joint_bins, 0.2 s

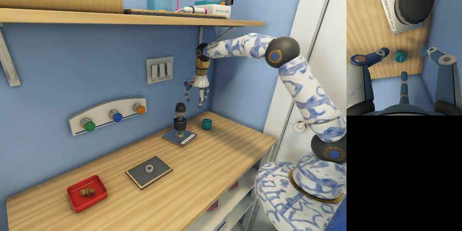R joints -24 33 -17 70 7 72 31, 607 116 194, 11 -3 -99, 92 -38 11, 75, tips 0 -45 147, 40 23 147, -40 23 147. Torso joints 503. Camera -77 687 552, 76 -47 -45, -52 -85 2

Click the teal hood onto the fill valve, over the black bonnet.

140 121 133 160 126 93 90 136 128 128 128 128 128 128 128 128 128 128
